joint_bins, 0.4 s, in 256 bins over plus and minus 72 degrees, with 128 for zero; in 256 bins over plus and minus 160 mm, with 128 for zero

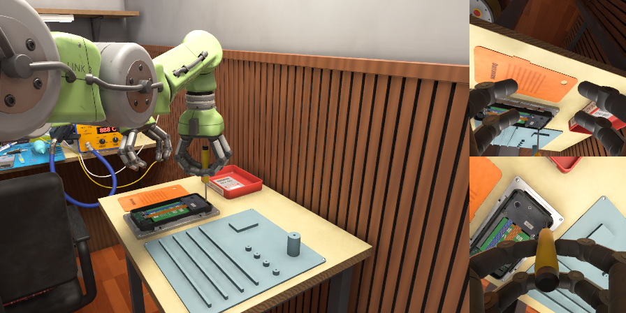R joints -34 18 48 34 136 124 -135, 518 101 927, 0 0 -100, 58 -81 0, 11, tips 19 -14 130, 18 13 131, -18 6 130, -18 -6 130. L joints 30 8 30 66 150 142 -65, 506 323 895, 9 -42 -90, 98 22 0, 60, tips 18 38 138, 18 -38 139, -18 -39 139, -18 38 139. Torso joints 773. Base. Camera 116 -478 1218, 61 72 -34, 76 -65 0

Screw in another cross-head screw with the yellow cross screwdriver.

128 129 126 128 129 126 129 0 128 128 128 128 128 128 128 128 128 128 128 128 128 128 128 128 128 128 128 122 128 128 128 128 128 128 128 128 128 128 128 128 128 128 128 128
